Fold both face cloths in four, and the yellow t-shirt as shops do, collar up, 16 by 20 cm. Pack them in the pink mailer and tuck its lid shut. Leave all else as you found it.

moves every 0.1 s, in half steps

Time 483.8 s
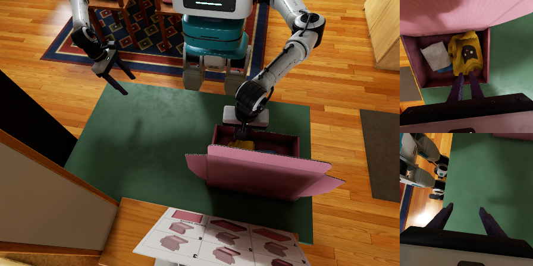C561 R408700423537593492476502403081e368630501 L524685347501600508401500513018e572618399

L504532525497502500500
L505544532497504500500
L506550533496504501500
L505550532496504501500
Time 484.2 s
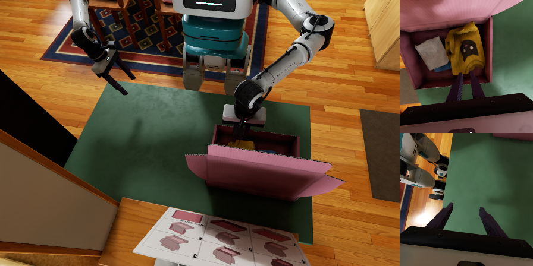C561 R408700423537593492476502403081e368630502 L526694353501600505401500516021e580621400

L504550528497504500500
L503552523497504500500e519512505
L505554522496504501500
L505554522496504501500
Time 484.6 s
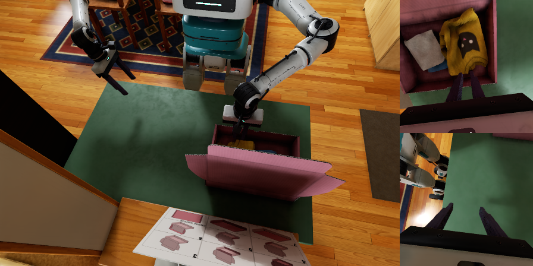C561 R408700423537593492476502403081e368630502 L526705358501600502402501519021e585624401

L504556518497504502500
L503556510497504502500
L502554506
L500548503
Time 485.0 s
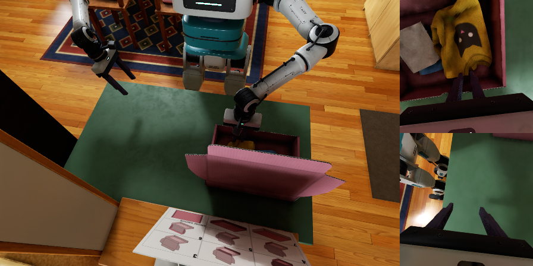C561 R408700423537593492476502403081e368630502 L527717361500600500402500521021e587630401

L500534500
L500522500
L500510500
hold
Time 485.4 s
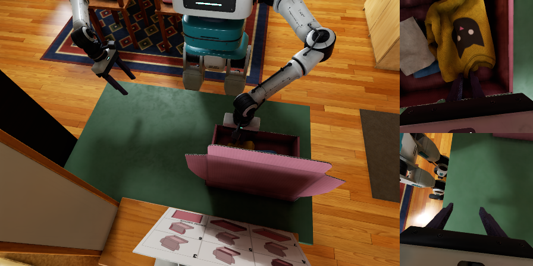C561 R408700423537593492476502403081e368630502 L527723361500600500402500521021e586633401

hold
L500500500500500500490
hold
hold
hold
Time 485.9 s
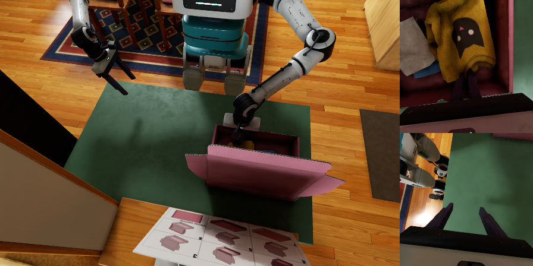C561 R408700423537593492476502403081e368630502 L527723361500600500402500521011e586633401

L500500500500500500494
L500500500500500500494
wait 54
L502494499
L503490498
